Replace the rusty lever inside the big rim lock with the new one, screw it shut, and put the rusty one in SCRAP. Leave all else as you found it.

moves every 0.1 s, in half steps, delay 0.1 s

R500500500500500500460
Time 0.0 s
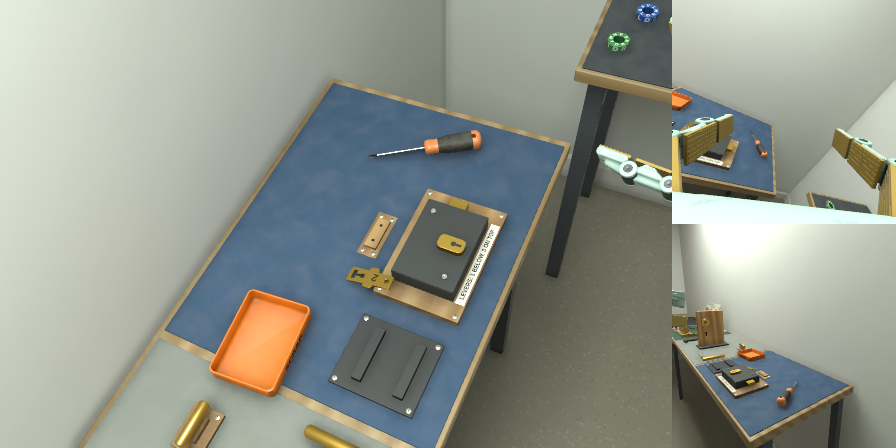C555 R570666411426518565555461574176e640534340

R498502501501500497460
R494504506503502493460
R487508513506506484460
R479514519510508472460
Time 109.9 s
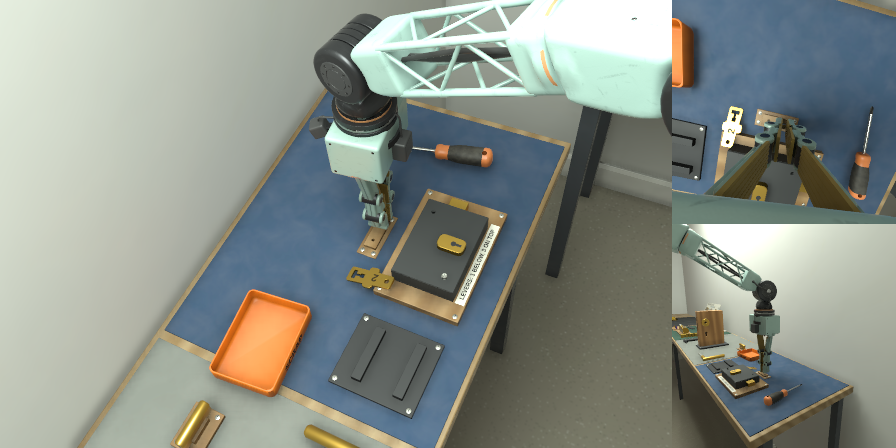C555 R484734418500600500536500593008e567602349

hold
R502502499
R502504499
R500508500
R500510500
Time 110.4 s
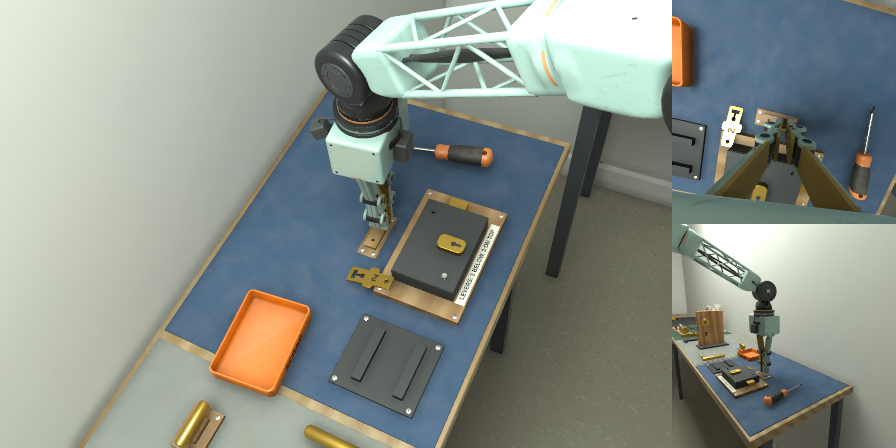C555 R484735418500600500536500593008e567602349

R500510500
R500506500
R500504500
hold
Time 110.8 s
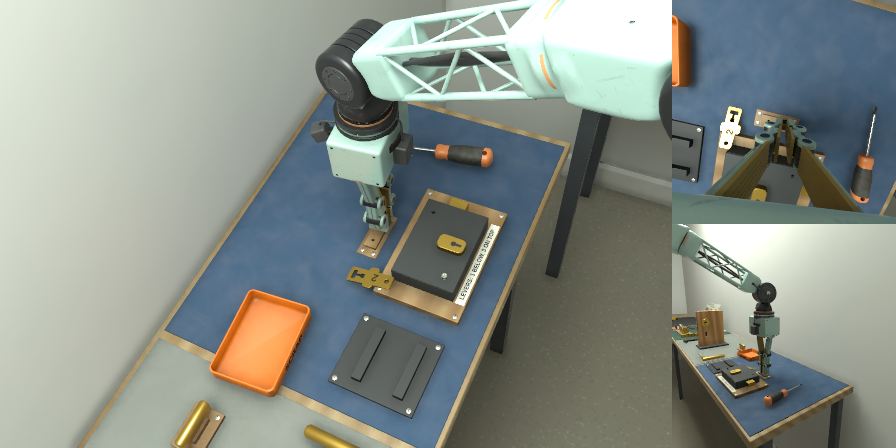C555 R484736418500600500536500593008e566603349

hold
hold
R500500500500500500512
hold
hold
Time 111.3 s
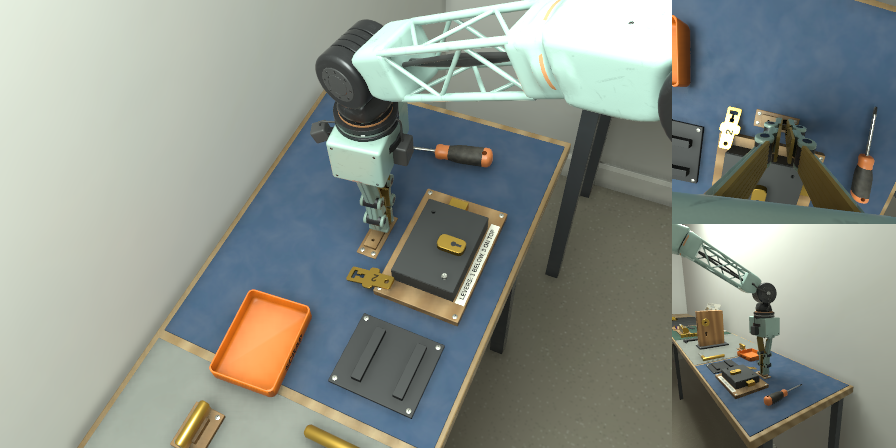C555 R484736418500600500536500593019e566603349

hold
R500496500
R500486500
R502474496500498500500
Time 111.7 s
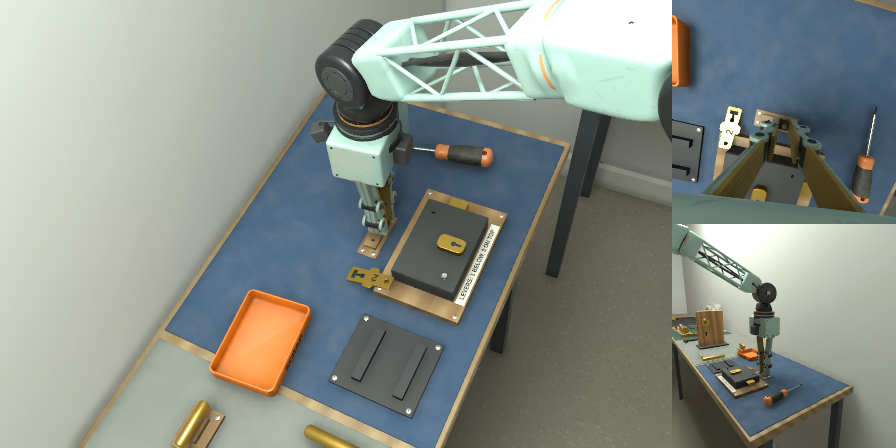C555 R484735418500600500536500593020e567602349

R506460491500494500500
R516456477500488500500
R531462460500478500500
R544474443500470500500
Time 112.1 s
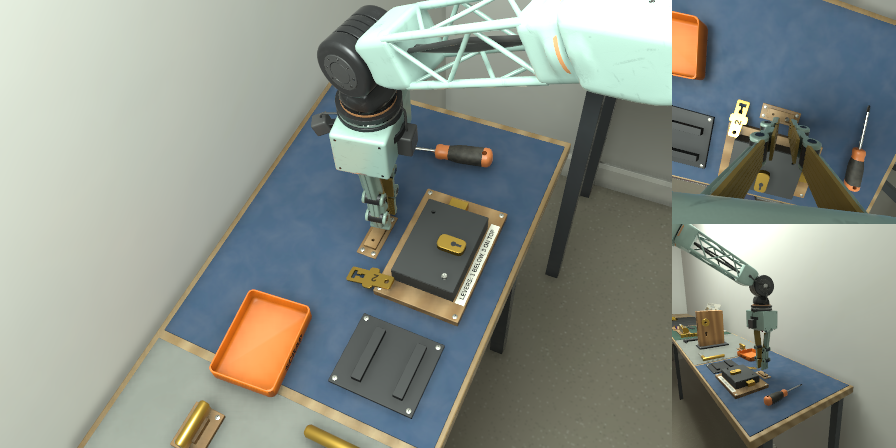C555 R487728414500600500528500596020e570592346

R552480430500464500500
R554482426499460498500
R557484427498458497500
R556488429498460497500
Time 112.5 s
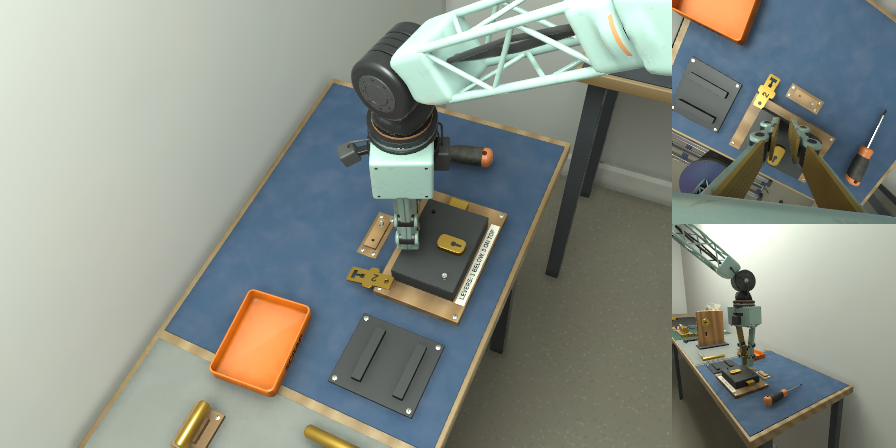C555 R498724399499600502500498600020e576574337

R555490430498464497500
R544496440495470496500
R530506459495478496500
R517518479497486495500
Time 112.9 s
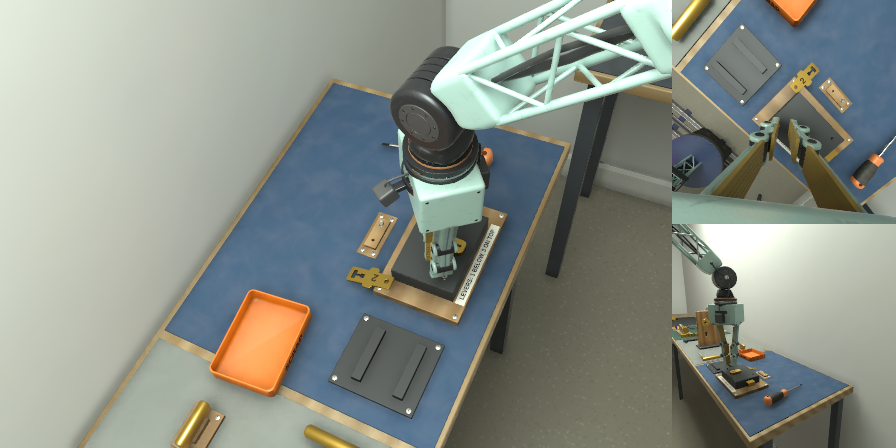C555 R507723387499600501478499598020e581564330

R506524491498494497500
R499524498
R499518503
R501508502
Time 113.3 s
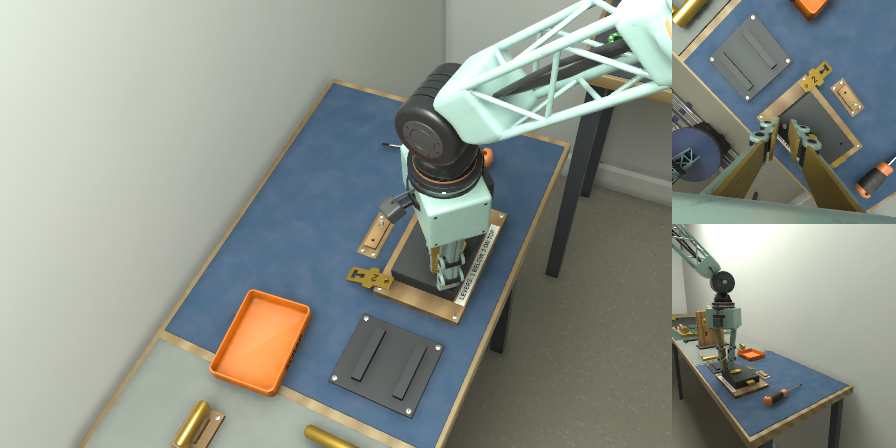C555 R508728385500600500476500597020e579566331

hold
hold
R500500500500500500480
hold
hold
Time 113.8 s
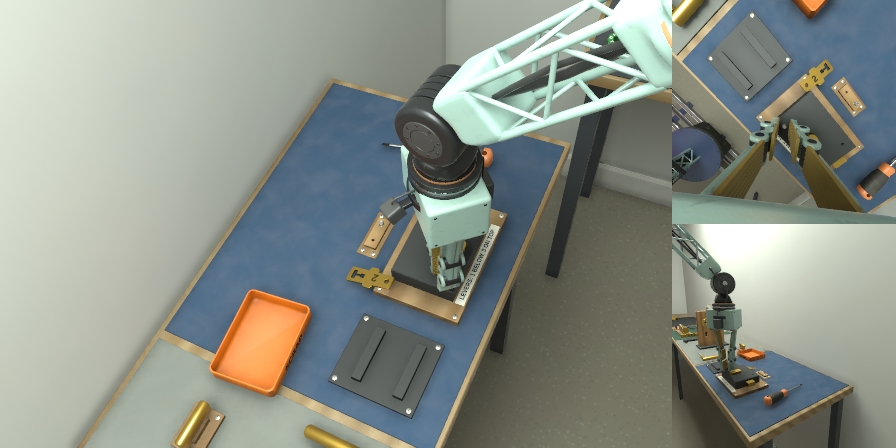C555 R508728386500600500476500597018e579566331

hold
hold
hold
hold
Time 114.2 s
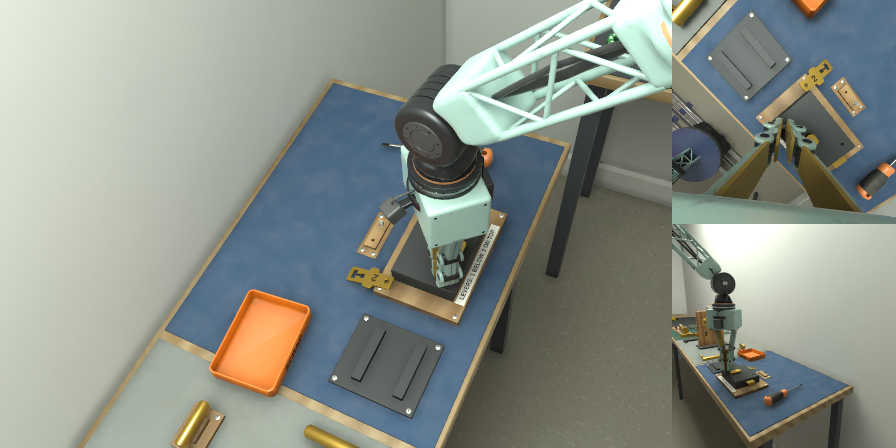C555 R508728386500600500476500597008e579566331

hold
R499496498
R499492498
R499490498
R499486498
R499478498
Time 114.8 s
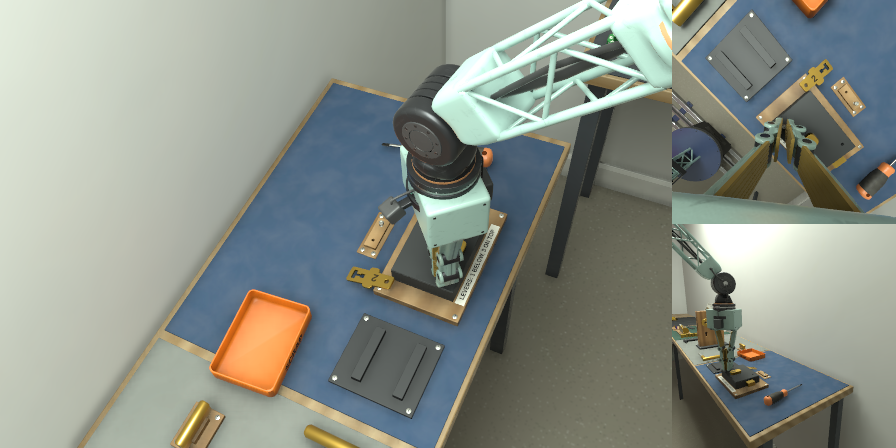C555 R508728386500600500476500597008e579566331

R499470498
R499460498
R497458502500502500500
R491478508500506500500
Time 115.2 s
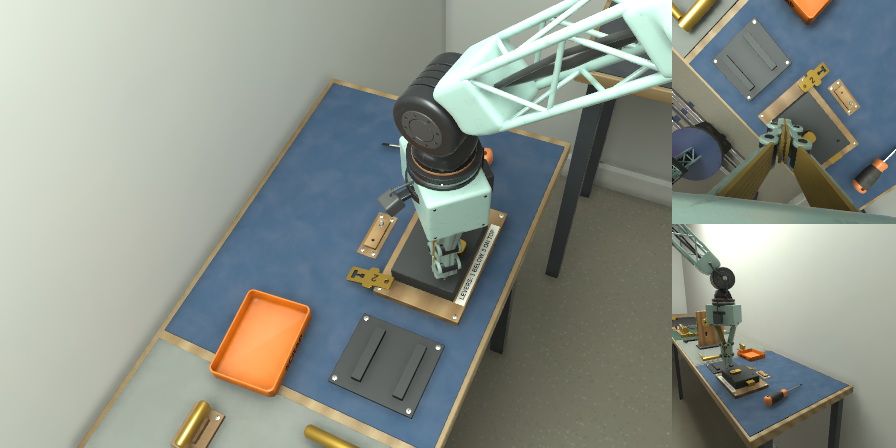C555 R508721386500600500476500597000e581563330

R491494508500506500500
hold
hold
R500500500500500500540
R500498500500500500540
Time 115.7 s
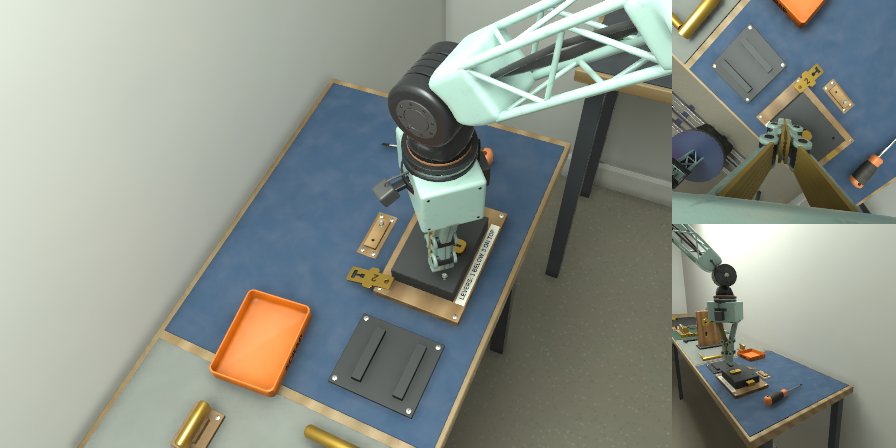C555 R507721387500600500479500598000e581563330

R500500500500500500540
R500500500500500500540
R500500500500500500540
R500500500500500500531
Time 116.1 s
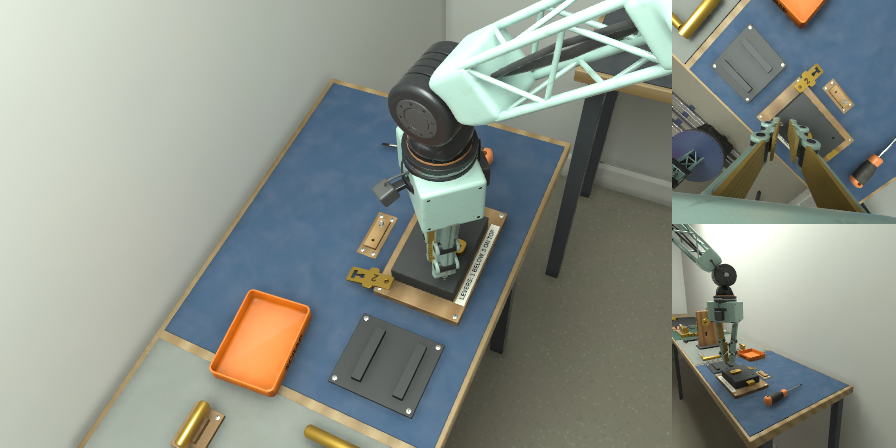C555 R507720387500600500479500598032e581563330

hold
hold
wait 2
R500502500500500500464
R502502499
